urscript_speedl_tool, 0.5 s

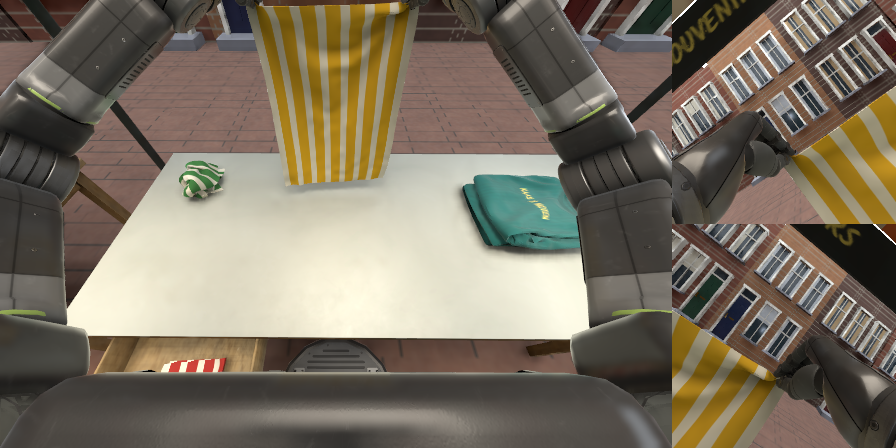R 153 101 622, -11 64 76, -9 -76 64, 0, tips 13 43 124, 22 50 126, 2 50 127, -13 47 122, -28 49 109. L -166 100 621, 10 64 76, -8 76 -64, 0, tips 11 -43 123, 21 -47 124, 2 -48 126, -13 -47 122, -27 -49 109. Base. Head 0 54. Camera 1445, 0 81 58, 100 0 0

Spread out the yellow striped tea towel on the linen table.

speedl(in_tool([-0.033, 0.066, 0.113, 0.01, -0.01, 0.01]), a=5) # right
rq_move(255) # right
set_thumb([0.000, 0.000, 0.000]) # right
set_index([0.000, 0.000, 0.000]) # right
set_middle([0.000, 0.000, 0.000]) # right
set_ring([0.000, 0.000, 0.000]) # right
set_little([0.000, 0.000, 0.000]) # right
speedl(in_tool([-0.012, -0.072, 0.119, 0.01, 0.01, 0.01]), a=5) # left
rq_move(255) # left
set_thumb([0.000, 0.000, 0.000]) # left
set_index([0.000, 0.000, 0.000]) # left
set_middle([0.000, 0.000, 0.000]) # left
set_ring([0.000, 0.000, 0.000]) # left
set_little([0.000, 0.000, 0.000]) # left
set_base([0.000, 0.000, 0.000])
set_head([0.00, 0.00])
